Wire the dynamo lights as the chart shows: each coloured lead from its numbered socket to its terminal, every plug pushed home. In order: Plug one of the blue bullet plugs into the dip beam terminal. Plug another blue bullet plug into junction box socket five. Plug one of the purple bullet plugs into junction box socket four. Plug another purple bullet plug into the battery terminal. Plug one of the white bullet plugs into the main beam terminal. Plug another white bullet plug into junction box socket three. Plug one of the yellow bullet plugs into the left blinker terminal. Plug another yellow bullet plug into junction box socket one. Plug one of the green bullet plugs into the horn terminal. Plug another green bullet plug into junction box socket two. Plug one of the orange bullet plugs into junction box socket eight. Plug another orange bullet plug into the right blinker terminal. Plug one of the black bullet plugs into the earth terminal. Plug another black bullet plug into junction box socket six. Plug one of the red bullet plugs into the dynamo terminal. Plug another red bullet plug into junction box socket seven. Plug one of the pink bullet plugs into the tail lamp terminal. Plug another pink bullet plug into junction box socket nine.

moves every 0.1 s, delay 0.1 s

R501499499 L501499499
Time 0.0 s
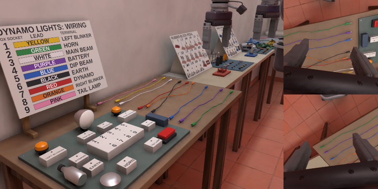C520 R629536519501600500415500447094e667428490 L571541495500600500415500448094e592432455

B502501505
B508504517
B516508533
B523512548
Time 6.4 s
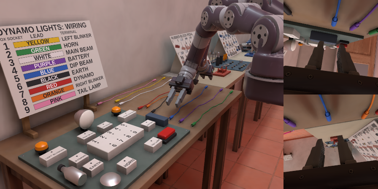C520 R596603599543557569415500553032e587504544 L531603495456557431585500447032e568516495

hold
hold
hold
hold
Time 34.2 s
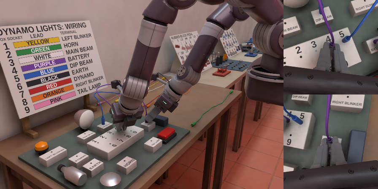C520 R506606468443580517528500596010e577503471 L480603447476581553591501540010e522493416

R502498500 L501498500
L502497500
hold
hold
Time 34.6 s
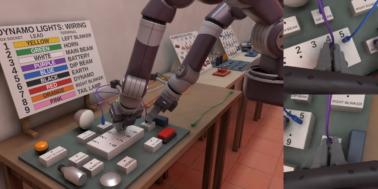C520 R506606468444581517528500596010e577502471 L480603447477582552591500541010e522492417

hold
R502498500500500500514 L501497500500500500514
R502498500500500500512 L501497500500500500512
hold
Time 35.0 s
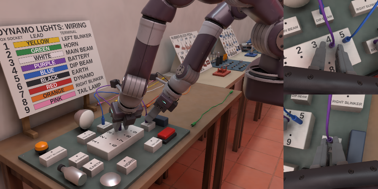C520 R506605468444581517528500596022e577502471 L480602447477582552591500541024e522491417

hold
R502498501 L502498499
R508489499 L504489494
R516477496 L507477487
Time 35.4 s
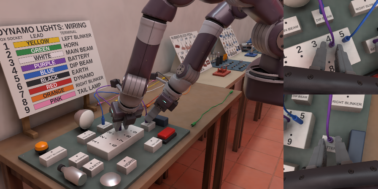C520 R508602467444581516528500596022e578500471 L481599445477582552591500541022e523490416

R523465493 L510464481
R527457493 L512456478
R527453493500500500500 L512453477
R525452494 L511453478
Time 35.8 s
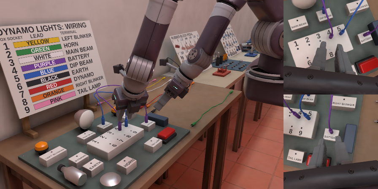C520 R519584464443581516528500596022e588483471 L485580435476582552591501541022e532475410

R521452495 L509454482
R517452496 L507456486
R511460498 L505467492
R505470500 L502478498
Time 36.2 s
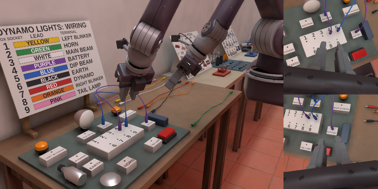C520 R524567463443581516528500596022e598467472 L488565430476582552591501541022e542462408

R502484501 L500489500
hold
L501499501
R501499500
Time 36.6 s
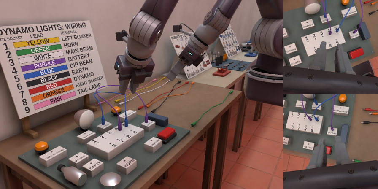C520 R524563463444581516528500596022e599464473 L488563430477582552591500540022e543461408

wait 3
R501499500 L502499501
hold
L502498500
hold
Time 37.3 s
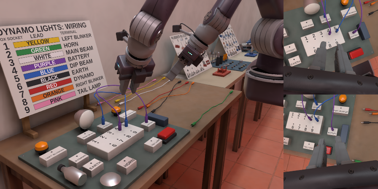C520 R524563463444581516528500596022e599464473 L488563430477582552591500540022e543461408

hold
B503499500
B512497500
B525494500
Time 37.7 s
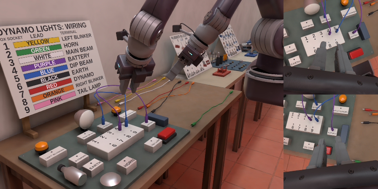C520 R523562464444581517528500596022e598464475 L487562432477582552591500540022e542461410

B538492500
B548489500
B555487500
B560486500
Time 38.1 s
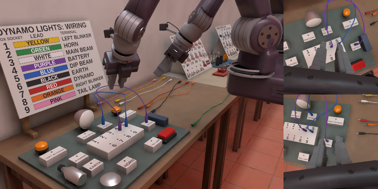C520 R510563480444581516528500596022e584464490 L473563447477582552591500540022e528461426

B559487500
B557487500
L502499499 B551488500
B541490500
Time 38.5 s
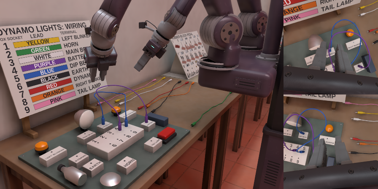C520 R492563499444581516528500596022e568464509 L456563466477582552591500540022e512461444

B531493500
B519496500
hold
hold
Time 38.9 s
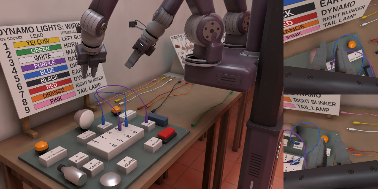C520 R487563505444581516528500596022e562464515 L450563473477582552591500540022e506460451

hold
hold
hold
hold
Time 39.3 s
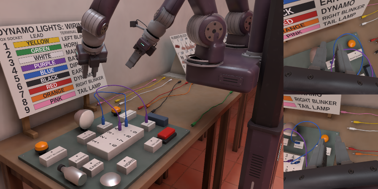C520 R487563505444581516528500596022e562464516 L451563473477582552591500540022e506461451

hold
hold
R509499515501502499509 L506499508500502500509
R516500533503504497500 L509499518499505500500
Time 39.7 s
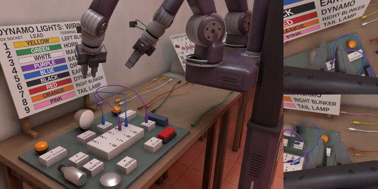C520 R489563510446582519530498595031e562463517 L452563475478582552592500538031e506461452

R520501546505505495500 L512499526497507502500
R523502551507505493500 L513500528496507504500
R525502553509503491500 L513501527494508506500
R525503553511501490500 L512502526492509508500
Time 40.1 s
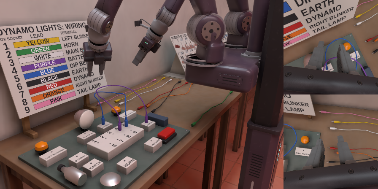C520 R498564531456585530533485593031e564460524 L457564487478585548596509527031e509459459

R525504553513499488500 L511503525489509510500
R526504554515497486500 L511503525487510512500
R526504554515495485500 L511503524485511513500
R527506553514494483500 L512505523484511513500
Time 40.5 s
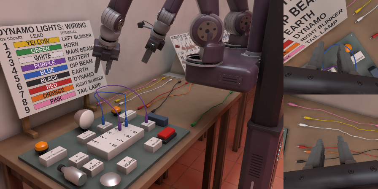C520 R509566554471585545522460589031e563458531 L461566498469589534595531508031e516457468

R526506552513494482500 L512505523483512513500
R526507552513494481500 L511506523482513512500
R527508552512494480500 L511507523481513511500
R527509552510494479500 L511509522479514510500
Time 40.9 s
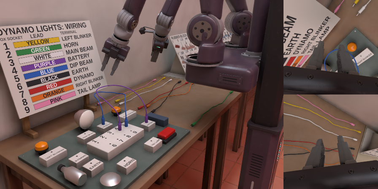C520 R520569576491582557499443582031e559461540 L465569508457589515587545479031e522460478

R526510551508494478500 L510509521477513509500
R526511550507494478500 L509510521476512509500
R525512547506493477500 L509511520475511508500
R525513545504493476500 L509512519474510508500
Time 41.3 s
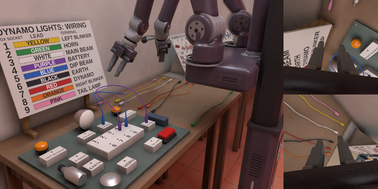C520 R531575598512577563471442576031e553467551 L469574517447584491575541448031e520463496

R524514543502493477500 L508513517474508507500
R524515542501492476500 L508514516473505506500
R522517540500490475500 L508516515473501505500
R520519538498489474500 L508517515474498504500
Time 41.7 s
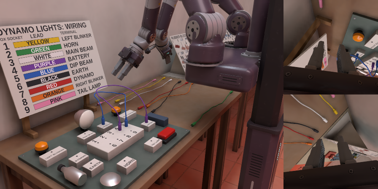C520 R540582616530569565442459571031e548477564 L472581525440570462569522431031e522477517

R519520534497489473500 L507519513476495502500
R517522531496489474500 L507522512479491500500
R514528527495489476500 L507529512485488497500
R511534524494491478500 L506536513490488496500
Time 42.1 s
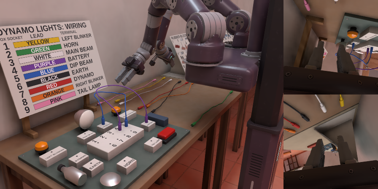C520 R547594629545561566422490562031e544493575 L475593531449557435579501438031e522501531

R506534516496494485500 L502536511497492498500
R502529507499497493500 L499531508502496500500
R500515500500498498500 L498517503
hold
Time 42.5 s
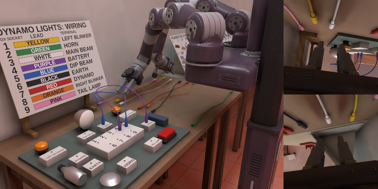C520 R547604633549557566419500559031e542507579 L475604535454557432582499443031e521518534

hold
hold
hold
hold
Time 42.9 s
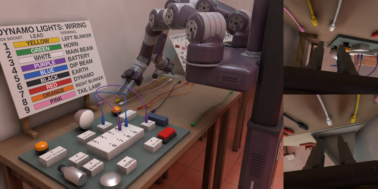C520 R547604632548558566419500559031e542507579 L475603535453557432582500443031e520518533

L499500499
R500499498 L498500498
hold
hold
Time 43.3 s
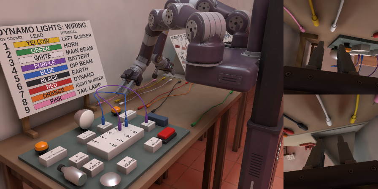C520 R547604632548558566419500559031e542507579 L474604534453557432582500443031e520518533

hold
R500502499 L501502499
R500506500 L500506500
R499510500 L500510500500501500500
R499514500 L500513500501502500500
